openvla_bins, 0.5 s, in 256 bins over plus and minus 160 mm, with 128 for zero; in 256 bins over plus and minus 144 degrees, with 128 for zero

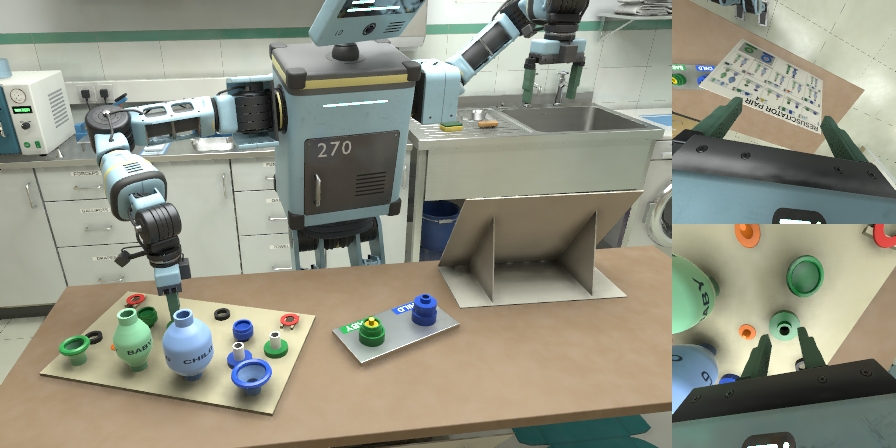R -351 186 1087, 2 90 43, -32 -41 86, 38. L 490 -296 1145, 1 90 44, 95 -14 27, 110. Base. Camera 700, -1 -90 -43

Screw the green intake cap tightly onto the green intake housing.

128 129 128 128 128 128 88 128 128 128 128 128 128 255 128 128 128
